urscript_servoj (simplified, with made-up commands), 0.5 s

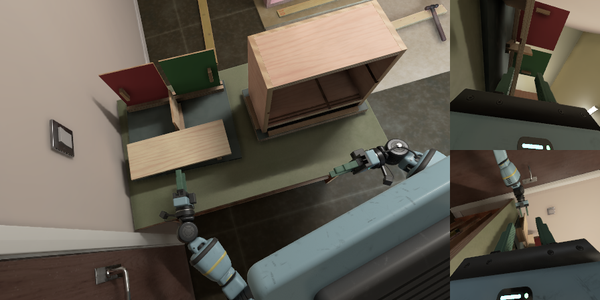R joints 46 56 -48 99 -27 60 -13, 407 -165 142, -4 100 0, 0 0 100, 44. L joints 23 -5 27 102 68 -35 20, 565 357 95, 99 -11 1, -1 0 100, 44. Torso joints 454. Base. Camera 280 173 1024, 34 0 -94, -27 -96 -9
right: servoj([0.8078, 0.9809, -0.8410, 1.7281, -0.4718, 1.0419, -0.2182])
right: rq_move(154)
left: servoj([0.3961, -0.0795, 0.4659, 1.7829, 1.1945, -0.6170, 0.3505])
left: rq_move(154)
set_torso([0.454])
set_base([0.000, 0.000, 0.0000])

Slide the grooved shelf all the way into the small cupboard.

right: servoj([0.8078, 0.9809, -0.8409, 1.7292, -0.4723, 1.0406, -0.2186])
left: servoj([0.5317, -0.0481, 0.4338, 1.5654, 1.2267, -0.5587, 0.2797])
set_base([0.000, 0.000, -0.0001])
